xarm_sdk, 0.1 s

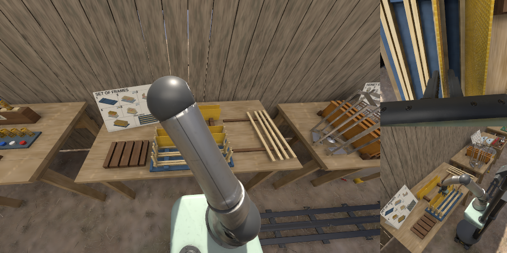R 470 111 104, 0 0 -100, 100 0 0, 16. Base. Camera 9 145 761, 64 -4 -77, -6 -100 0
arm.set_servo_cartesian([470.3, 110.7, 103.8, 179.9, 0.0, 90.2])
arm.set_gripper_position(120)
base.move(0.0, 0.0, 0.0)

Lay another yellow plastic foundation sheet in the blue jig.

arm.set_servo_cartesian([470.5, 110.8, 104.0, 179.9, -0.1, 90.2])
base.move(0.0, -0.1, 0.0)
